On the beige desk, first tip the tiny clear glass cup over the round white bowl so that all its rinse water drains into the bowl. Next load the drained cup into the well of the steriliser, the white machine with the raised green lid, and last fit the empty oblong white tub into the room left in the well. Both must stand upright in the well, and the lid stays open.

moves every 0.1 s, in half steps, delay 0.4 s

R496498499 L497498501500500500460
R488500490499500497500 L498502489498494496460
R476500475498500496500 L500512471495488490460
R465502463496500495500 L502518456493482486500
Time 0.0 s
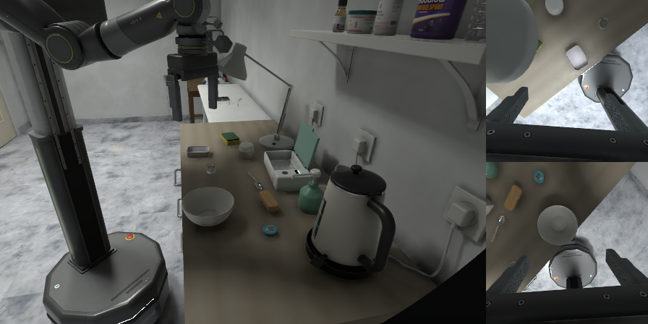C527 R473549406500600500446500416110e403514418 L457541536500600500446500416110e436458601

R457502453494500491500 L504524446490476482500
R453504443495500490500 L509530439490472479460
R449506438494500491500 L513528439493470478500
R447506435494500491500 L519526445494470480500
R444506432493500488500 L523524453493468481500
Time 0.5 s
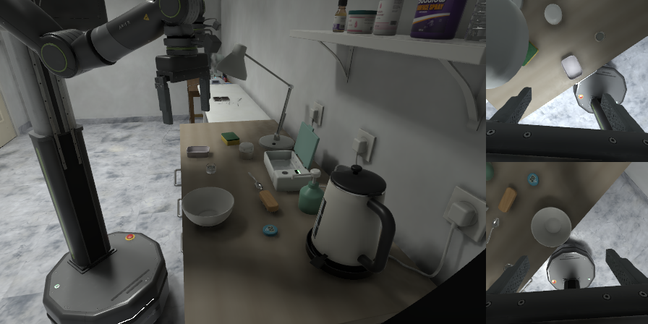C527 R468549401503600498446500416110e399518417 L458545529508600496455500411093e431483601

R444504432493500488500 L525526454495468482500
R446504436492500490500 L518532447496468483500
R446504436492500490500 L513536437498468484500
R444506435492500490500 L511530431502466487500
R446506436495500490500 L512516429503466488500
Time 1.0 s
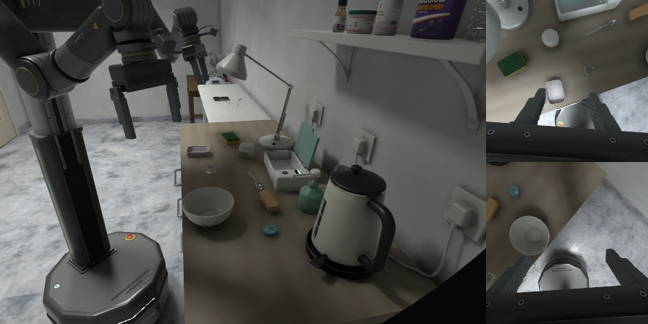C527 R454551383514599492446500416110e387530412 L464552514528596493483498402060e417529578

R451504440495500490500 L515502436504468491500
R452504445494500491500 L519494448505472492500
R458502451494500491500 L517492463504476493500
R465500463494500494500 L511492476503482495500
R479500481 L505496489
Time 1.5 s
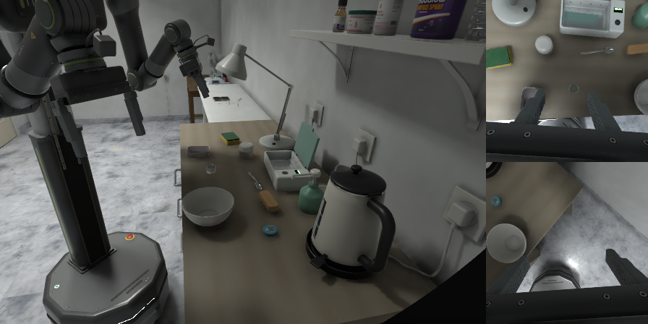C527 R440552366523596486446500416110e372537401 L468560497539592504514498401060e399551533

L501498498
R501498503
hold
L501500503
hold
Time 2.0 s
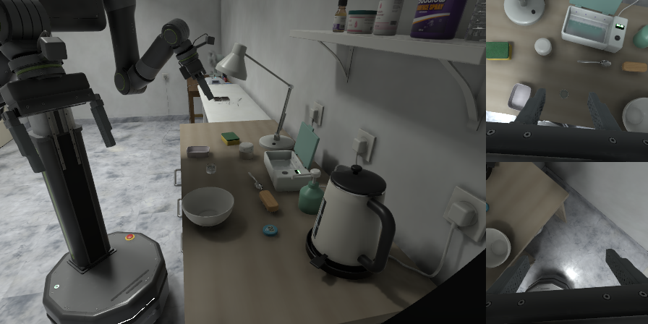C527 R431553355528594482446500416110e359540392 L471558488542590513529501404060e396551511

R496498502
hold
hold
hold
R499500502 L499502502
